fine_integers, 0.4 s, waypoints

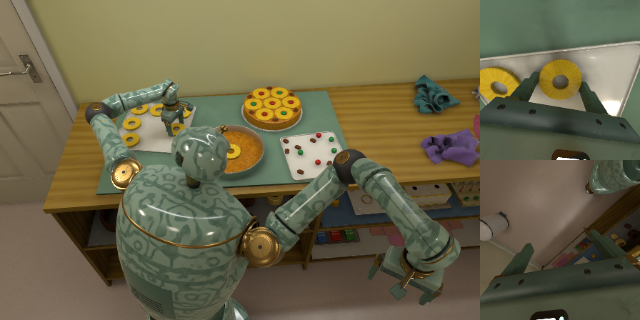R 179 -571 266, 1 0 -100, 0 100 0, 110. L 544 416 32, 0 1 -100, -100 -8 0, 79. Base. Camera -276 -423 1078, 57 35 -75, 51 -86 -2
17910,-57055,26575,14,31305,-8,11000,54399,41630,3243,-23028,21337,107,7913,0,0,0

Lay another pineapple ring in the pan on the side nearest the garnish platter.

17906,-57047,26582,14,31304,-12,11000,54456,41148,5462,-23083,21292,121,7476,-5,-9,-1
